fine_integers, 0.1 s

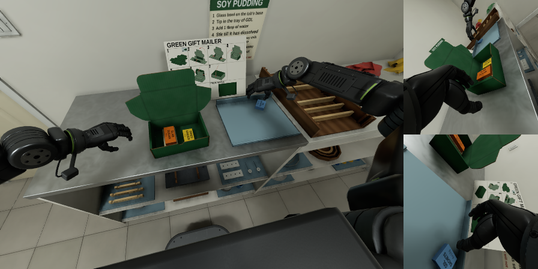R 603 -376 120, 34 -17 -92, 42 91 -1, 58, tips 13 4 105, 18 75 106, 3 75 106, -11 75 102, -23 76 91. L 446 186 138, 29 -13 -95, -47 84 -27, 40, tips 13 -13 104, 18 -65 105, 3 -65 105, -10 -66 102, -23 -67 92. Base. Head -12 52. Camera 126 -16 533, 60 -13 -79, -21 -98 0
60254,-37567,11961,5946,26917,-1262,5829,1295,383,10462,1797,7458,10554,348,7484,10557,-1065,7510,10208,-2266,7617,9128,44636,18629,13842,-7634,27707,-3065,3980,1275,-1297,10398,1758,-6528,10511,336,-6546,10502,-1048,-6606,10210,-2329,-6735,9187,0,0,0,-2094,9064

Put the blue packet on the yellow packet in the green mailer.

63932,-43735,8943,7235,26055,-1628,5843,1299,434,10462,1794,7476,10553,353,7420,10561,-1060,7446,10208,-2257,7637,9165,44632,18649,13821,-7636,27718,-3068,3999,1284,-1307,10400,1783,-6559,10510,339,-6551,10498,-1045,-6623,10212,-2309,-6709,9174,-1,1,1,-2091,9064
